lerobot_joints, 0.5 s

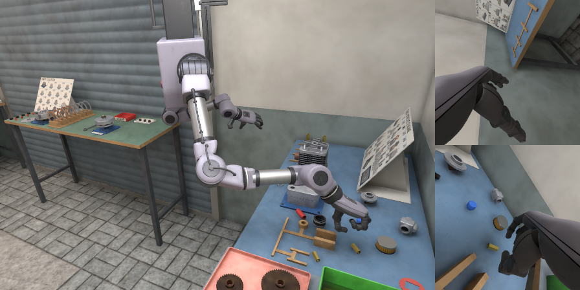R joints -3 41 90 17 -50 18, 478 -580 70, 4 -23 -97, 97 -21 9, 15, tips 15 25 108, 23 67 109, 5 43 74, -11 40 66, -27 37 59. L joints -30 12 139 158 60 165, 344 282 110, 24 63 -74, -96 26 -9, 96, tips 15 12 123, 26 -105 124, 5 -106 125, -16 -106 122, -40 -102 103. Torso joints 482. Base. Camera 20 -1217 707, 8 91 -42, 99 -11 -6
{"right_j1.pos": -2.9, "right_j2.pos": 41.3, "right_j3.pos": 90.2, "right_j4.pos": 16.9, "right_j5.pos": -49.5, "right_j6.pos": 18.1, "right_grip.pos": 15, "right_thumb_x.pos": 15.4, "right_thumb_y.pos": 25.3, "right_thumb_z.pos": 108.4, "right_index_x.pos": 22.7, "right_index_y.pos": 67.2, "right_index_z.pos": 109.3, "right_middle_x.pos": 5.0, "right_middle_y.pos": 43.2, "right_middle_z.pos": 74.3, "right_ring_x.pos": -11.3, "right_ring_y.pos": 39.8, "right_ring_z.pos": 65.9, "right_little_x.pos": -27.0, "right_little_y.pos": 37.4, "right_little_z.pos": 59.3, "left_j1.pos": -29.8, "left_j2.pos": 12.3, "left_j3.pos": 139.2, "left_j4.pos": 158.4, "left_j5.pos": 60.5, "left_j6.pos": 165.0, "left_grip.pos": 100, "left_thumb_x.pos": 15.0, "left_thumb_y.pos": 12.0, "left_thumb_z.pos": 123.1, "left_index_x.pos": 25.9, "left_index_y.pos": -105.4, "left_index_z.pos": 124.4, "left_middle_x.pos": 5.0, "left_middle_y.pos": -106.2, "left_middle_z.pos": 125.3, "left_ring_x.pos": -16.1, "left_ring_y.pos": -106.3, "left_ring_z.pos": 121.7, "left_little_x.pos": -39.7, "left_little_y.pos": -102.0, "left_little_z.pos": 103.2, "t1.pos": 482.3, "forward.pos": 0.0, "left.pos": 0.0, "turn_left.pos": 0.0}

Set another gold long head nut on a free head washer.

{"right_j1.pos": 6.2, "right_j2.pos": 41.5, "right_j3.pos": 73.6, "right_j4.pos": 41.4, "right_j5.pos": -44.0, "right_j6.pos": 0.4, "right_grip.pos": 16, "right_thumb_x.pos": 15.4, "right_thumb_y.pos": 25.1, "right_thumb_z.pos": 108.4, "right_index_x.pos": 22.5, "right_index_y.pos": 67.2, "right_index_z.pos": 109.3, "right_middle_x.pos": 5.0, "right_middle_y.pos": 43.2, "right_middle_z.pos": 74.4, "right_ring_x.pos": -11.4, "right_ring_y.pos": 39.7, "right_ring_z.pos": 65.9, "right_little_x.pos": -27.3, "right_little_y.pos": 37.3, "right_little_z.pos": 59.4, "left_j1.pos": -29.8, "left_j2.pos": 12.4, "left_j3.pos": 139.2, "left_j4.pos": 158.4, "left_j5.pos": 60.6, "left_j6.pos": 165.0, "left_grip.pos": 100, "left_thumb_x.pos": 15.0, "left_thumb_y.pos": 11.9, "left_thumb_z.pos": 123.1, "left_index_x.pos": 25.9, "left_index_y.pos": -105.4, "left_index_z.pos": 124.4, "left_middle_x.pos": 5.0, "left_middle_y.pos": -106.2, "left_middle_z.pos": 125.3, "left_ring_x.pos": -16.1, "left_ring_y.pos": -106.3, "left_ring_z.pos": 121.7, "left_little_x.pos": -39.7, "left_little_y.pos": -102.0, "left_little_z.pos": 103.2, "t1.pos": 482.3, "forward.pos": -0.1, "left.pos": 0.1, "turn_left.pos": 0.0}
